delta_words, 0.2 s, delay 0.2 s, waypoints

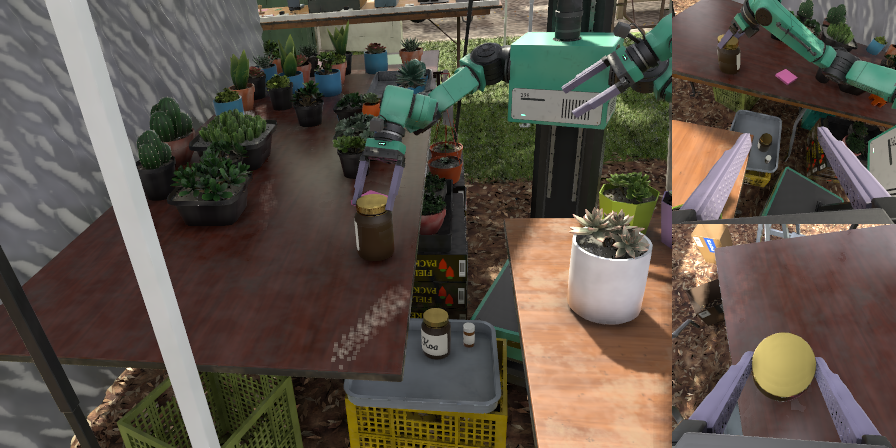R 26 567 1161, -31 80 -51, -86 0 51, 70. L 488 418 1287, -77 59 24, 4 -32 94, 80. Camera 1443, -5 47 88, 100 10 0

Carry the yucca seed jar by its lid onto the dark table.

R down 3 ccw 1 open 10 L right 1
